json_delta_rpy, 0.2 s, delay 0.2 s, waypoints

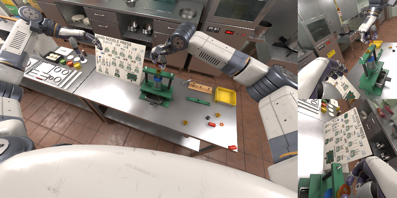R 594 39 1083, -1 0 -100, 69 73 -1, 11, tips 17 26 107, 18 59 108, 6 45 64, -10 42 57, -22 42 52. L 567 375 1143, -15 -42 -90, -59 76 -26, 90, tips 15 6 124, 20 -99 125, 4 -99 125, -12 -99 121, -28 -99 105. Base. Head 9 58. Camera 118 11 1505, 52 8 -85, 16 -99 0

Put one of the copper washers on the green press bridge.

{"right": {"position": {"x": 42.6, "y": 67.4, "z": -26.9}, "rotation": {"roll": 0.2, "pitch": -0.5, "yaw": 2.3}, "grip": 0.07, "thumb": {"thumb_x": -0.7, "thumb_y": 1.4, "thumb_z": -1.0}, "index": {"index_x": 0.9, "index_y": -4.9, "index_z": -1.5}, "middle": {"middle_x": 0.0, "middle_y": 0.0, "middle_z": -0.1}, "ring": {"ring_x": 0.8, "ring_y": -0.7, "ring_z": 0.4}, "little": {"little_x": 0.4, "little_y": 0.0, "little_z": -0.1}}, "left": {"position": {"x": -0.1, "y": -0.3, "z": -0.3}, "rotation": {"roll": 0.2, "pitch": 0.2, "yaw": 0.3}, "grip": 0.95, "thumb": {"thumb_x": 0.1, "thumb_y": 0.2, "thumb_z": 0.0}, "index": {"index_x": 0.1, "index_y": -0.8, "index_z": 0.0}, "middle": {"middle_x": 0.0, "middle_y": 0.6, "middle_z": 0.0}, "little": {"little_x": 0.3, "little_y": 0.5, "little_z": 0.0}}, "head": {"pan": -0.1, "tilt": 0.0}}
